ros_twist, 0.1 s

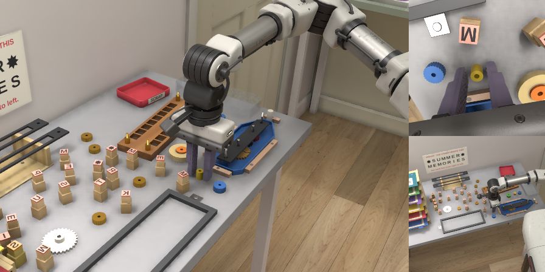R 584 278 18, 0 0 -100, 98 19 0, 25. Camera 60 888 602, 55 -65 -53, -74 -67 5

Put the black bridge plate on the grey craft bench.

twist: {linear: {x: 0.000, y: 0.000, z: 0.095}, angular: {x: 0.00, y: 0.00, z: 0.00}}
gripper: {position: 0.025}
